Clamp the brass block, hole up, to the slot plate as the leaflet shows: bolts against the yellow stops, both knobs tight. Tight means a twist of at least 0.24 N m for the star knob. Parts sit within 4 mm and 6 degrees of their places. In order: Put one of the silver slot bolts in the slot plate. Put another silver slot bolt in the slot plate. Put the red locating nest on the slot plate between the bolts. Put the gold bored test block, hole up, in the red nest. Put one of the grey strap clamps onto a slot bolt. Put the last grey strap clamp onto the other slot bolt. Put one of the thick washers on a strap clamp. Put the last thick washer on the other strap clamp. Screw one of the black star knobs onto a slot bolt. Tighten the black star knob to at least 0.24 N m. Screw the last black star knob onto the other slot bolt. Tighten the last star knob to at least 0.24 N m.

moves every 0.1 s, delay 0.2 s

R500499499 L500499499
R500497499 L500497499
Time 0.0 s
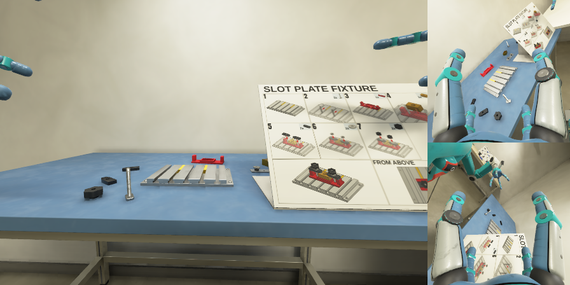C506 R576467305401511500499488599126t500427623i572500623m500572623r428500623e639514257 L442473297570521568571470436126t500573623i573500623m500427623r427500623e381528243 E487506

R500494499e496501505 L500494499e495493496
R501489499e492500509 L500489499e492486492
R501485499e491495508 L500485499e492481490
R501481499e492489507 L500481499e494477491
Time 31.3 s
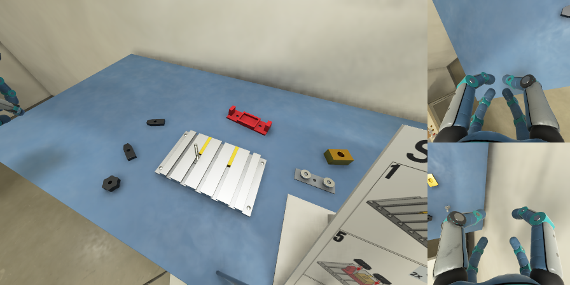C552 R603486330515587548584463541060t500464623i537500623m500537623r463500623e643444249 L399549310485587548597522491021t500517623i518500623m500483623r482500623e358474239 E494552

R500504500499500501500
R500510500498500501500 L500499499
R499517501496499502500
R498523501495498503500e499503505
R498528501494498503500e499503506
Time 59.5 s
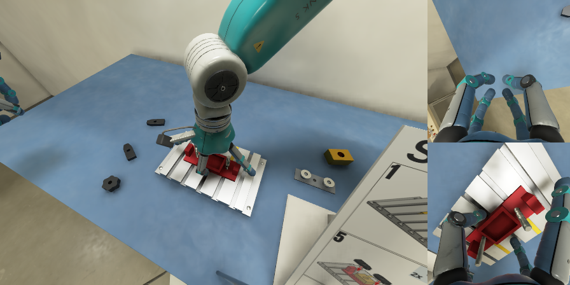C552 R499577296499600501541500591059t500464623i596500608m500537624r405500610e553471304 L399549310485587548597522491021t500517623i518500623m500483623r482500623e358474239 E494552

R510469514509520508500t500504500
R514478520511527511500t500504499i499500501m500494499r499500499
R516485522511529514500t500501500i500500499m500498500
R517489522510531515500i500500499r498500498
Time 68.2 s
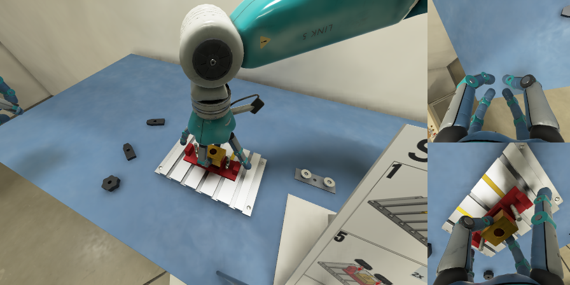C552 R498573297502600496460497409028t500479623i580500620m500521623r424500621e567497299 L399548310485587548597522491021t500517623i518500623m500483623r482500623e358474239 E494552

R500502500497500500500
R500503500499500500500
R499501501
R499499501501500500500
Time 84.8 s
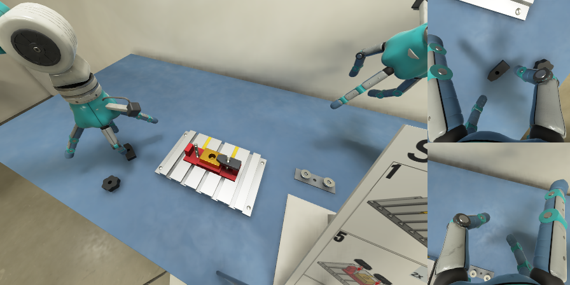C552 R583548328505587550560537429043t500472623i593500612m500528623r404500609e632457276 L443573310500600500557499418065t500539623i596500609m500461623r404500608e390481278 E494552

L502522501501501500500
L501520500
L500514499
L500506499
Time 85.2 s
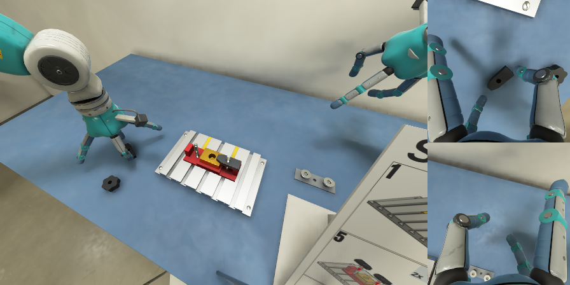C552 R583548328505587550560537429043t500472623i593500612m500528623r404500609e632457276 L443582310500600500556500417065t500539623i596500609m500461623r404500608e393487278 E494552

hold
hold
Lt500496500m500504500
Lt500488500m500512500
L500499500m500512500
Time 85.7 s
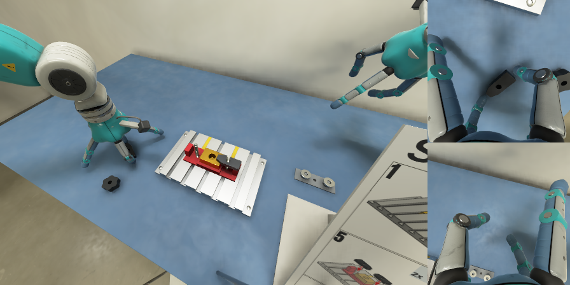C552 R583548328505587550560537429043t500472623i593500612m500528623r404500609e632457276 L443584310500600500556500417064t500539623i596500609m500461623r404500608e393488278 E494552

Lt500498500m500503499
Lt500495498i498500502m500510497r502500502
L500499499t500489496i495500504m500518493r505500504
Lt500484494m500523491r505500504
Li495500504r505500504
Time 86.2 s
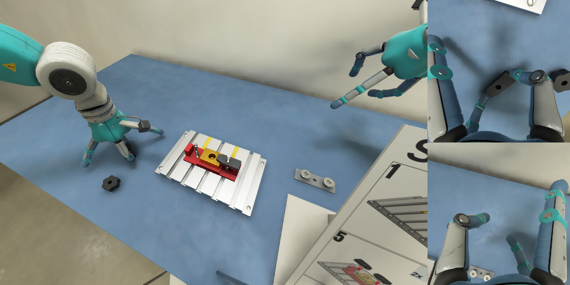C552 R583548328505587550560537429043t500472623i593500612m500528623r404500609e632457276 L443584310500600500556500417050t500532623i595500609m500468623r405500609e394488278 E494552

Lt500483494i495500504m500523491r505500504
Li495500504r505500504
Li494500504r506500504
L500497499i495500504r506500504
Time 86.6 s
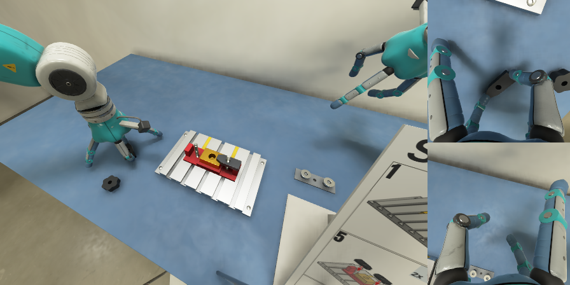C552 R583548328505587550560537429043t500472623i593500612m500528623r404500609e632457276 L443584310500600500556500417048t500531622i589500614m500469622r411500614e394489278 E494552

L500492499500499500500i496500503r506500504
L501485500500497501500i496500502r506500503
L506479499500487500500i499500501r505500503
L511476498500476500500
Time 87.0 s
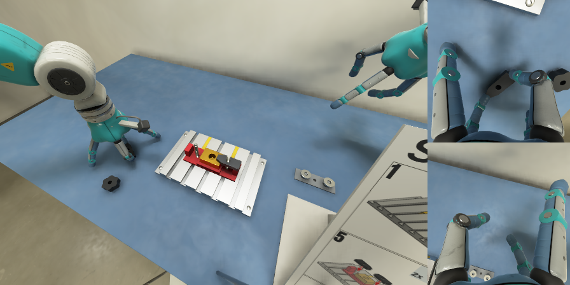C552 R583548328505587550560537429043t500472623i593500612m500528623r404500609e632457276 L443582310500600500557500418048t500531623i584500618m500469622r417500618e393487278 E494552

L514477497500469500500i499500500r504500502
L515479497500466500500i501500499r502500501
L516481497500465500500
L516482497500465500500i498500501r501500500
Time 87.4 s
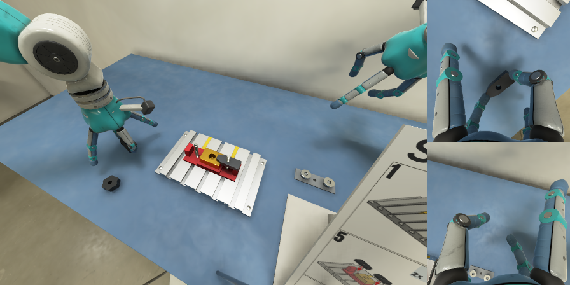C552 R583548328505587550560537429043t500472623i593500612m500528623r404500609e632457276 L448573309500600500582500443048t500531623i582500619m500469622r422500621e393484279 E494552

L516484497501465500500
L516485497501464500500e507497505
L516486497500464501500i497500501r501500500e508499505
L516487497500465500500e508502504
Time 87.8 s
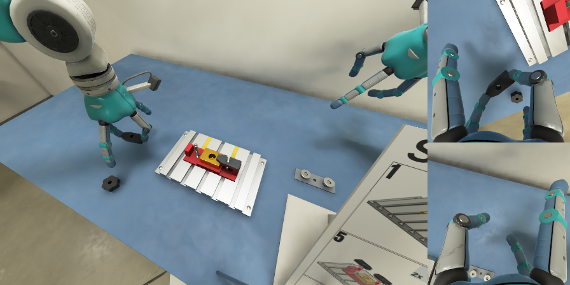C552 R583548328505587550560537429043t500472623i593500612m500528623r404500609e632457276 L455567308500600500600500492048t500531623i581500620m500469622r424500621e395484280 E494552

L515489497500465500500i498500501
L515490497500464500500i497500501m500523492
L516491496500464500500
L516492496500465500500
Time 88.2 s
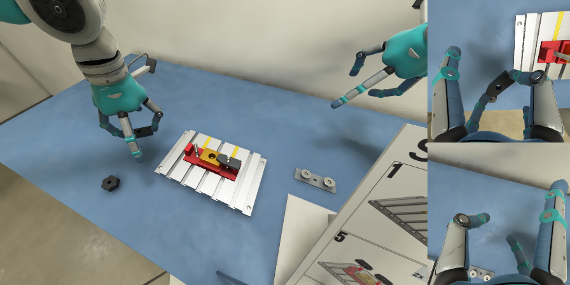C552 R583548328505587550560537429043t500472623i593500612m500528623r404500609e632456275 L461561307500600500590500543048t500531623i578500621m500469622r425500622e398484282 E494552

L516493497500465500500
L515494497501464500500
L515495497501464501500
L516496497500465501500
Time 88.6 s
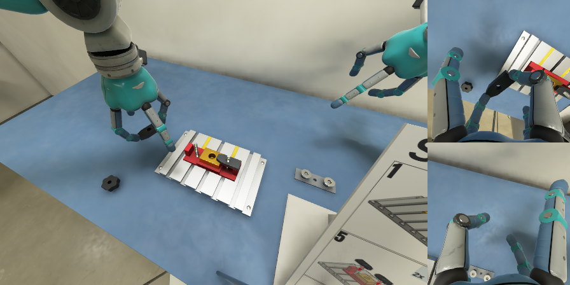C552 R583548328505587550560537429043t500472623i593500612m500528623r404500609e632456275 L468559306501600499557500582048t500531623i575500622m500469623r425500622e402487283 E494552

L516498496500465500500
L515499496500465500500
L515500497501464500500
L516501497501465500500
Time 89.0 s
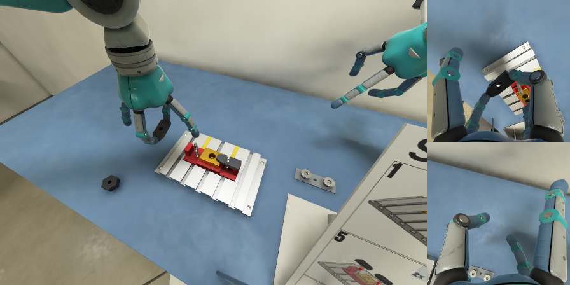C552 R583548328505587550560537429043t500472623i593500612m500528623r404500609e632456275 L474558305500600499508501600048t500531623i575500622m500469623r425500622e407492283 E494552

L516502496500465500500
L516502497500465500500
L516503497500464500500
L515504496501465500500
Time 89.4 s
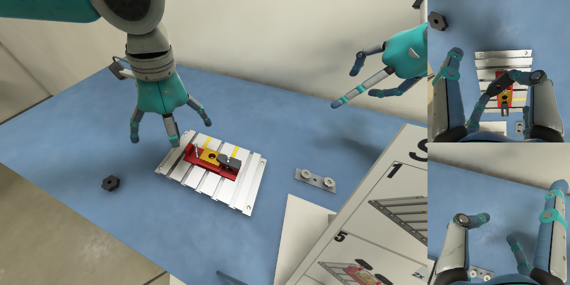C552 R583548328505587550560537429043t500472623i593500612m500528623r404500609e632456275 L481559304501600499457501590048t500531622i575500622m500469623r425500622e413497283 E494552

L515504496501467500500e514509498
L513504497500470500500
L510503498500478500500
L506502498500485500500
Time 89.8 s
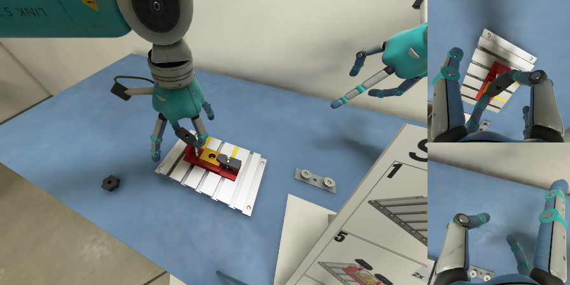C552 R583548328505587550560537429043t500472623i593500612m500528623r404500609e632457276 L488562303501600500419501558048t500531623i575500622m500469623r425500622e419502282 E494552

L503500498500492500500
L501499499
hold
hold
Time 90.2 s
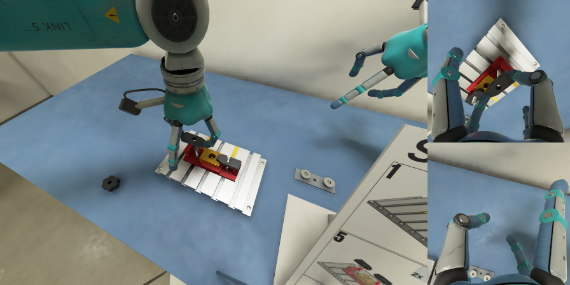C552 R583548328505587550560537429043t500472623i593500612m500528623r404500609e632457276 L490563302501600499409501541048t500531623i575500622m500469623r425500622e421503281 E494552

L500499499
L500501500
L500503500
L501504500
L501503499
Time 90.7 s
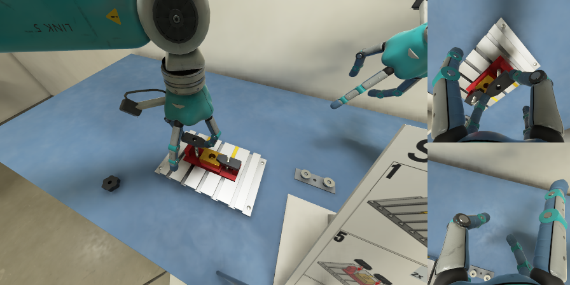C552 R583548328505587550560537429043t500472623i593500612m500528623r404500609e632457276 L490564303501600499409501541048t500531623i575500622m500469623r425500622e421504281 E494552

L500503499
L500503499
L500504499
L500504499
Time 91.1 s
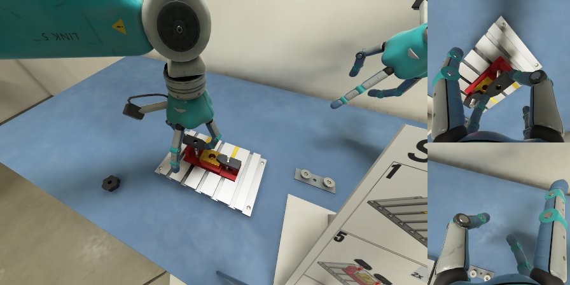C552 R583548328505587550560537429043t500472623i593500612m500528623r404500609e632457276 L490566303501600499409501541048t500531623i575500622m500469623r425500622e421505280 E494552

L500504499
L500503499
L500503499
L500504499
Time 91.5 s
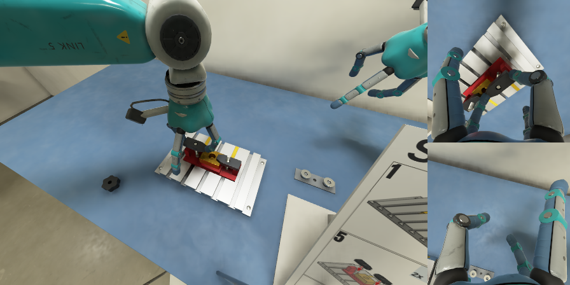C552 R583548328505587550560537429043t500472623i593500612m500528623r404500609e632457276 L490568303501600499409501541048t500531622i575500622m500469623r425500622e422506280 E494552

L500504499
L500503500
L500503500
hold
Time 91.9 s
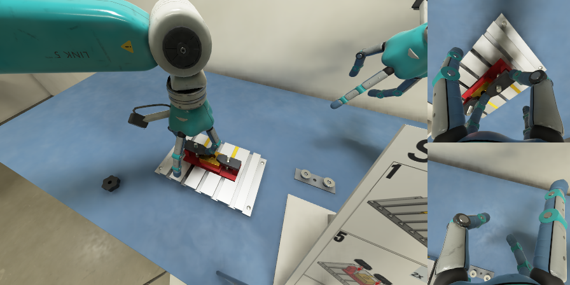C552 R583548328505587550560537429043t500472623i593500612m500528623r404500609e632457276 L490570302501600499409501541048t500531623i575500622m500469623r425500622e422506279 E494552

hold
hold
L500499499t500492498m500512497
Lt500501500m500501500
Lt500502500m500499500
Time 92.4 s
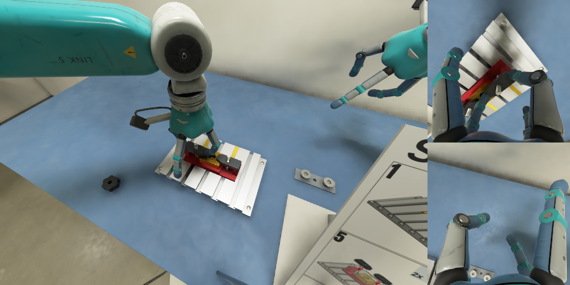C552 R583548328505587550560537429043t500472623i593500612m500528623r404500609e632457276 L490571303501600499409501541048t500531623i575500622m500469623r425500622e422507279 E494552

Lt500502500m500497500
Lt500503500m500496500
Lt500504500i506500497m500495500r494500497
Li511500494r489500494
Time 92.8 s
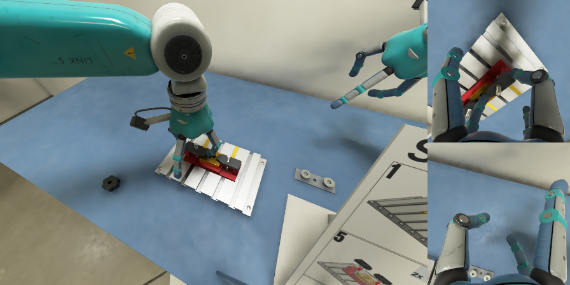C552 R583548328505587550560537429043t500472623i593500612m500528623r404500609e632457276 L490571303501600499409501541054t500534623i575500622m500466623r425500622e422507279 E494552

Li515500491m500498500r485500491
Li513500492r487500492
Li511500493r490500493
hold
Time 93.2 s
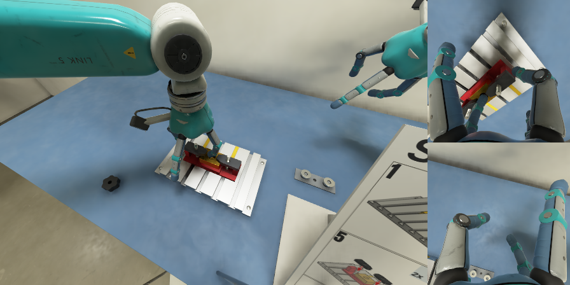C552 R583548328505587550560537429043t500472623i593500612m500528623r404500609e632457276 L490571303501600499409501541061t500537623i589500614m500463623r411500614e422507279 E494552

Li503500497r496500497
Li502500498r497500498
Li503500497
Li502500498
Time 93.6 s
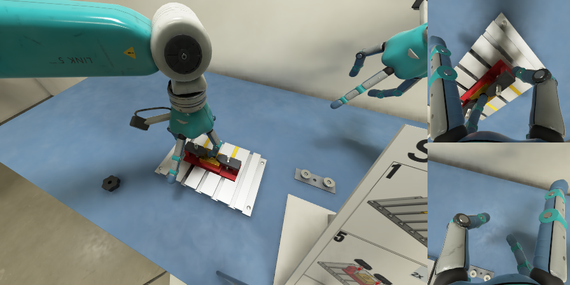C552 R583548328505587550560537429043t500472623i593500612m500528623r404500609e632457276 L490571303501600499409501541061t500537623i593500611m500463623r404500609e422507279 E494552

Rt500498501i502500498m500502501r501500501 Li502500498
Rt500487504i497500502m500513503r506500505
Rt500475504i489500507m500529503r514500510 Li502500498
Rt500464500i484500509m500538499r520500512
Rt500468496i486500507m500533496r518500510
Ri492500503m500520496 Li502500498
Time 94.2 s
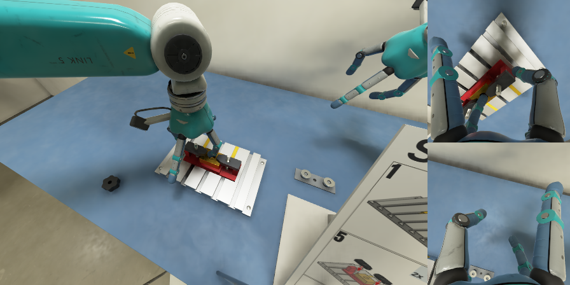C552 R583548328505587550560537429078t500454627i584500618m500546627r412500615e632457276 L490571303501600499409501541061t500537623i593500612m500463623r404500609e422507279 E494552

Ri498500500 Li504500496
Ri501500498
Ri503500498
Ri504500497
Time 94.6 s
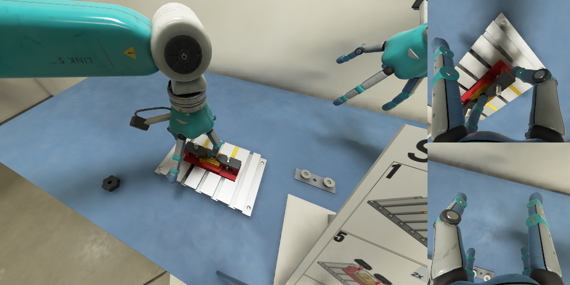C552 R583548328505587550560537429126t500428623i569500626m500572623r426500622e632457276 L490571303501600499409501541061t500537623i592500612m500463623r404500609e422507279 E494552

R499502500500502501500t500510501i496500497m500492500r510500501 L501495499
R497507501500505503500t500513501i492500497m500488500r513500501 L501489499
R492516499499508506500t500512500m500489500r512500500 L496479500501503500500
R485525494498513509500t500508499i496500497m500490499r510500499 L489470501502507501500
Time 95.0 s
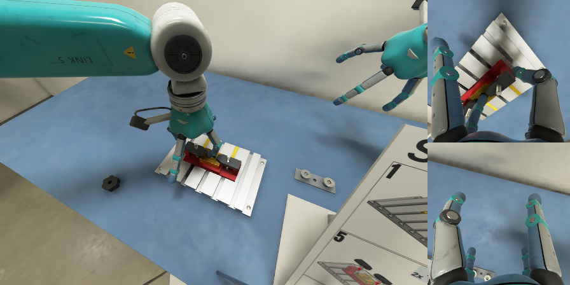C552 R583549328505587549559537428121t500433624i566500627m500568624r432500624e632458277 L491570302501600500409501541061t500537623i592500612m500463623r404500609e422506280 E494552

R478529484497515511500t500505500i492500499m500489500r510500500 L477470501503515502500
R475528474495514511500t500504500i490500500m500489500r511500500e490526510 L463479502505524503500
R474523466492512509500t500505500i489500500m500488500r512500500 L453487502506530504500
R473519461488511506500t500506500i489500500m500489500r511500500 L449490502506533505500
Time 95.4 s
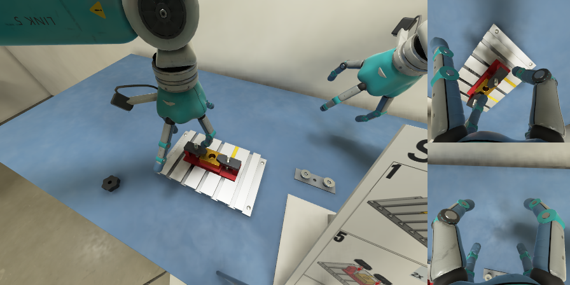C552 R575560324502589545539541417097t500444623i556500623m500554623r446500623e628468280 L483559303499600504417497556061t500537623i592500612m500463623r404500609e412499281 E494552

R473515461485510504500t500507500i489500500m500488500r511500500 L450491502506533506500
R474514460482509504500t500508500i488500500m500488500r512500500 L451492502506533507500
R475513461481508503500t500508500i488500500m500488500r512500500e483512513 L451492502506533508500
R477511463481507501500t500508500i488500500m500488500r512500500 L450493502506533509500
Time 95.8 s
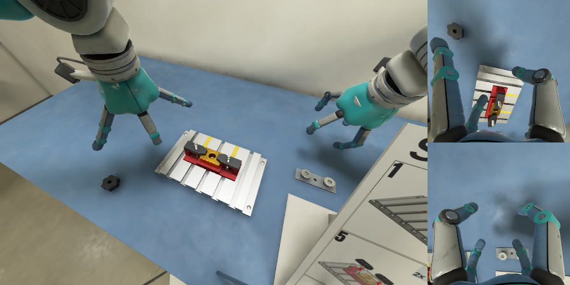C552 R564568307500596527521527406076t500451623i543500624m500541623r459500623e623476285 L462555305496599515453485587061t500537623i592500612m500463623r404500609e393489278 E494552

R481508470484506501500t500511500i487500500m500488500r512500500 L450494502505532511500
R487506479489504501500t500512500i492500500m500494500r506500500 L450494502505532512500e468473479
R493503488494502500500t500512500i494500500m500495500r505500500 L450493502504532512500e470471477
R497500495i497500499m500498499r503500499 L451493502504531513500e473475475
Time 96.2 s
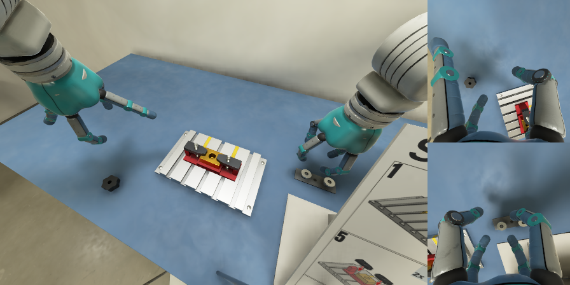C552 R555573292500600503511503401051t500463624i529500624m500527624r472500624e617481289 L441553306492596527501473596061t500537623i592500612m500463623r404500609e378478269 E494552

Rt500505498i489500497m500490497r510500497 L450493502504531514500e475476473
R500498500500500500500t500504500i498500500m500499500r501500500 L450493502504531515500e477477471
Rt500505498i494500498m500494498r506500498 L452493502503529515500e480478472
Rt500511496i487500494m500487494r513500494 L455493501503527515500e484482473
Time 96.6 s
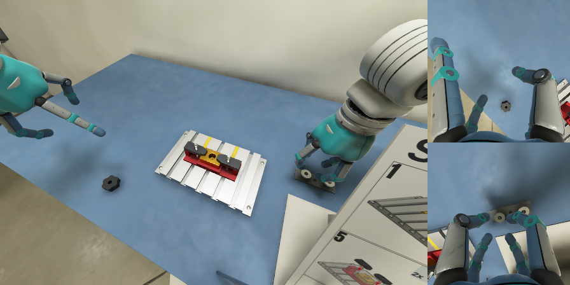C552 R554574290500600499510499401035t500473623i522500622m500521622r479500622e616481289 L419551308488592538549473583061t500537623i592500612m500463623r404500609e367467258 E494552

R501499499t500501500i499500500m500499500r501500500 L463495501502522512500e488487477
Ri506500502m500506502r494500502 L475495501501515509500e493489486
Rt500496503m500510504r490500504 L486497500501508505500
Ri506500502 L495498500501503502500
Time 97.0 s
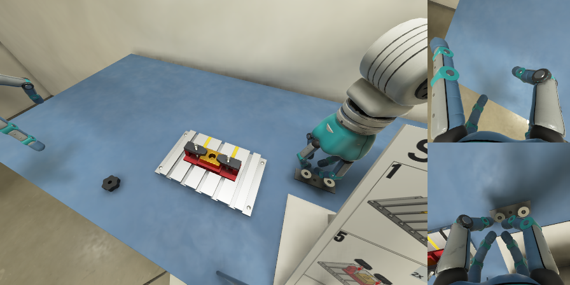C552 R554574291500600499510499401023t500479621i516500620m500515620r485500620e616481289 L401549309485588546579483558061t500537623i592500612m500463623r404500609e361460248 E494552

hold
L500498500
L500498499500500500500
hold
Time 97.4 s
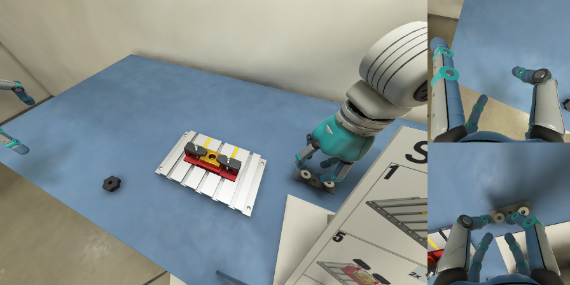C552 R554575290500600499510499401034t500476623i523500623m500523623r477500623e616482289 L399549309485587548583485554061t500537623i592500612m500463623r404500609e361461247 E494552

R500501499t500501500i499500500m500499500r501500500
R500506499
R500513498
R500518498501500500500
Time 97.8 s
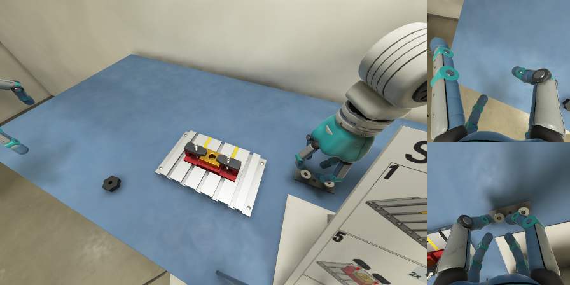C552 R554576290500600499510499401033t500477623i523500623m500523623r477500623e616482289 L399549309485587548583485554061t500537623i592500612m500463623r404500609e361460247 E494552

R500519498
R500515499
R500508499
R500503499
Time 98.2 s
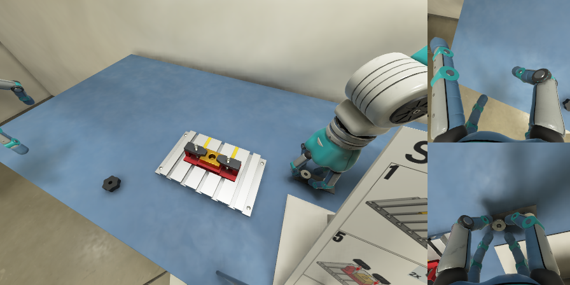C552 R554584290500600500510500401032t500477623i523500623m500523623r477500623e614488289 L399549309485587547583485554061t500537623i592500612m500463623r404500609e361460247 E494552

hold
hold
Rt500505500i492500500m500495500r505500500
Ri490500500
Rt500505500i495500500m500495500r505500500
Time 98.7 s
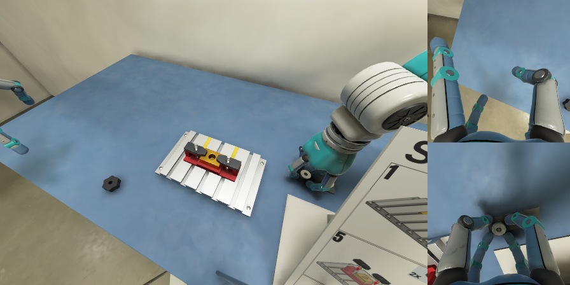C552 R554585290500600500510500401032t500477623i522500623m500522623r478500623e614489288 L399549309485587547583485554061t500537623i592500612m500463623r404500609e361460247 E494552

Rt500505500i495500500m500495500r505500500
Rt500505500i499500500m500495500r505500500
Rt500502499i496500499m500498499r503500499
Rt500504497i491500495m500493496r507500496
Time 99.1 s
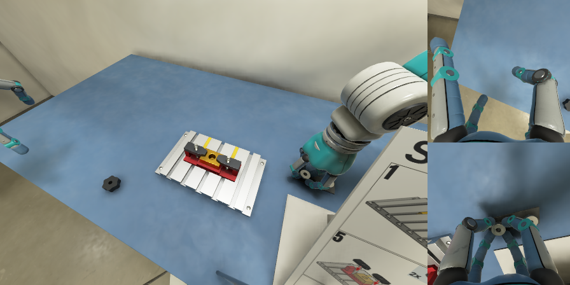C552 R554585290500600500510500401020t500484624i516500624m500517623r483500624e614489288 L399549309485587547583485554061t500537623i592500612m500463623r404500609e361460247 E494552

hold
Ri492500496
Rt500504498
Rr507500497
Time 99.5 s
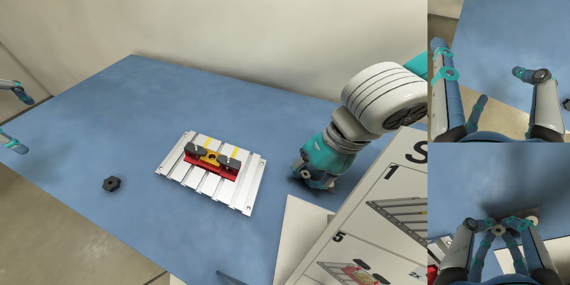C552 R554585290500600500510500401018t500484623i515500623m500515622r484500623e614489288 L399549309485587547583485554061t500537623i592500612m500463623r404500609e361460247 E494552

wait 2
R499491500i492500496
R496483500
R485473502e493487510
R472467504e483485517
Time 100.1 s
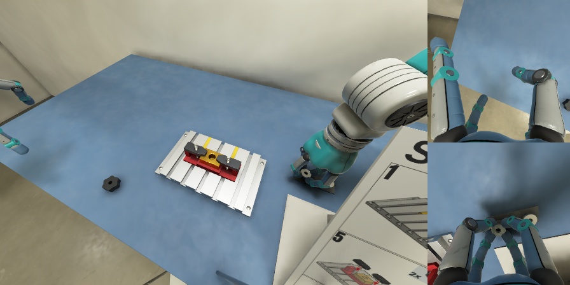C552 R553582290500600500510500401018t500484623i514500623m500515622r484500623e614487289 L399549309485587547583485554061t500537623i592500612m500463623r404500609e361460247 E494552

R462465506
R456467507
R452472507
R450476507
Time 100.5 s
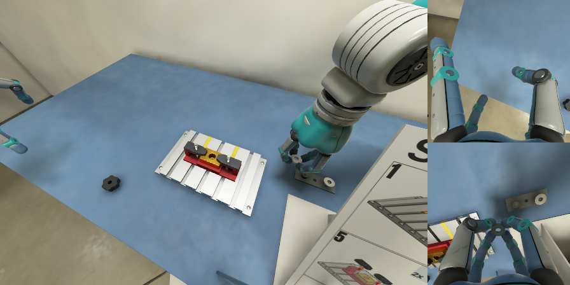C552 R539567293500600500510500401018t500484622i514500623m500515622r484500623e604482296 L399548309485587548583485554061t500537623i592500612m500463623r404500609e361460247 E494552

R447483508e453499516
R446490509499500500500e450501513
R445498509
R446503509500500501500
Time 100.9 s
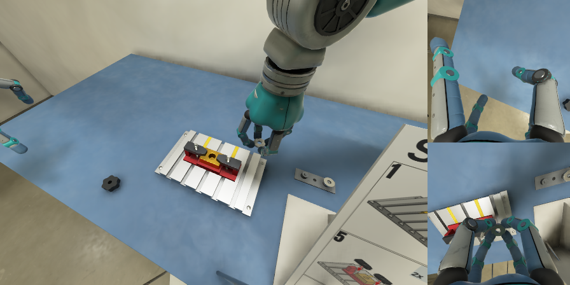C552 R516560296500600499510499401018t500484622i514500623m500515622r484500623e585481303 L399548309485587547583485554061t500537623i592500612m500463623r404500609e361460247 E494552

R449508508
R454511507
R465510505
R479506503
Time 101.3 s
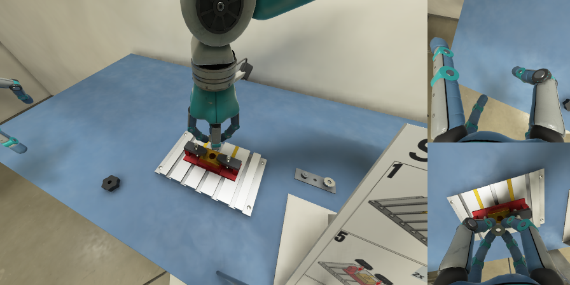C552 R494564300500600499510499401018t500484622i514500623m500515622r484500623e564486303 L399548309485587548583485554061t500537623i592500612m500463623r404500609e361460247 E494552

R491502501
R498500500
hold
hold
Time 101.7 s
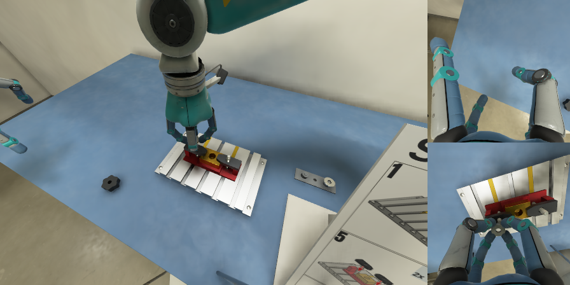C552 R488566301500600499510499401018t500484622i514500623m500515622r484500623e558488302 L399548309485587547583485554061t500537623i592500612m500463623r404500609e361460247 E494552

hold
hold
R501499499
Ri492499497r508499497
hold
R500499499
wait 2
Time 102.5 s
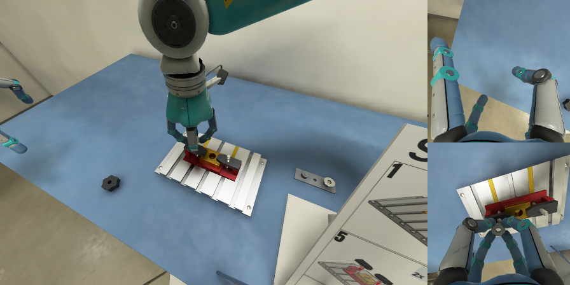C552 R489566301500600499510499401018t500484623i515500623m500515622r484500623e558488302 L399548309485587547583485554061t500537623i592500612m500463623r404500609e361460247 E494552

R500501499i492499496r508499496
R501503499i492499496r508499496
R502503498i492499496r508499496
R502503499i492499496r507499497
R501504499i492499496r507499497
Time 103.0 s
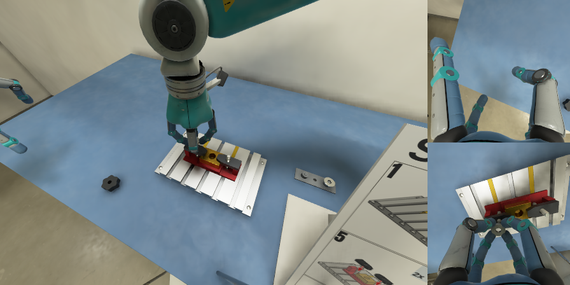C552 R489567300500600499510499401018t500484622i515500623m500515622r484500623e558489302 L399548309485587547583485554061t500537623i592500612m500463623r404500609e361460247 E494552

R500504499i492499496r507499497
R500504499i492499496r507499496
R500504500i492499496r508499496
R500503500i492499496r508499496
